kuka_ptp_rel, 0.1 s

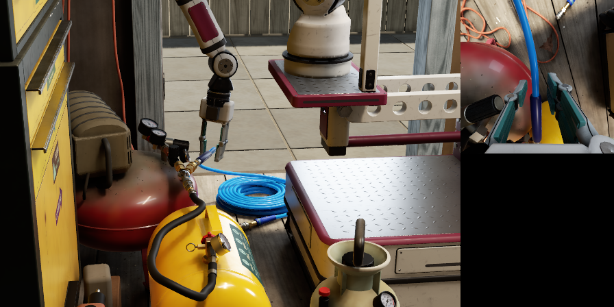R joints 28 70 -15 133 -42 -34 -63, 611 -194 295, 14 6 -99, -91 39 -10, 34. Torso joints 67. Camera 782 1772 1015, -11 -93 -34, -99 11 0

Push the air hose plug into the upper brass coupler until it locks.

PTP_REL {A1 0.05, A2 -0.04, A3 -0.01, A4 0.02, A5 -0.06, A6 0.02, A7 0.00}
